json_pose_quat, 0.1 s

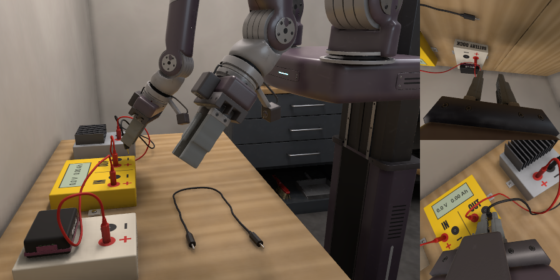R 486 -80 948, 53 -20 -83, -40 -91 -4, 11. L 396 308 1037, 61 21 -77, -15 98 16, 31. Base. Camera 467 794 1215, -20 -93 -30, -98 21 0
{"right": {"position": [0.486, -0.080, 0.948], "rotation": [0.043, 0.933, -0.203, 0.292], "gripper": 0.011}, "left": {"position": [0.396, 0.308, 1.037], "rotation": [0.328, -0.043, 0.939, 0.098], "gripper": 0.031}, "base": [0.000, 0.000, 0.000]}

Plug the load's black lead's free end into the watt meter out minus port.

{"right": {"position": [0.504, -0.077, 0.949], "rotation": [0.064, 0.913, -0.134, 0.379], "gripper": 0.000}}
